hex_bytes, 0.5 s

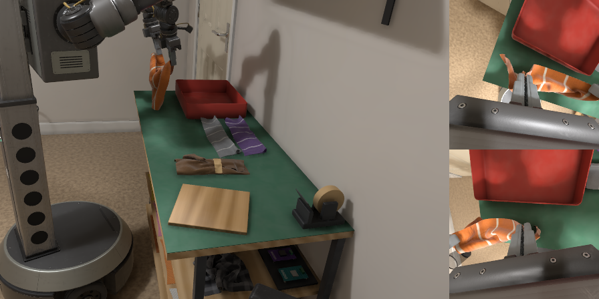R -184 398 1606, 12 96 26, 50 17 -85, 3. L -266 395 1752, 26 96 -1, 45 -13 -88, 2. Base. Camera 608, 4 44 90, 100 -8 0

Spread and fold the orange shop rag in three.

7FDAB943381D92064AFFF704BB450186098F6B4FFF800800800
